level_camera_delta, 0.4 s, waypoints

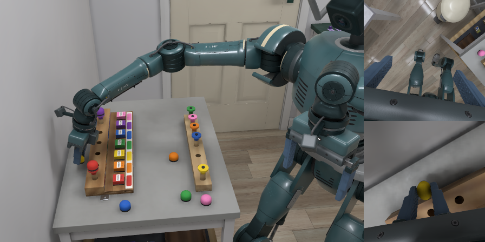R -318 758 939, -25 97 2, 17 2 99, 24. L 258 511 572, 0 100 0, -64 0 77, 110. Base. Camera 819, 0 55 83, 100 0 0

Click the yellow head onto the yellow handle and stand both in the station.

R622429483501518499497 L500500500 B500500500
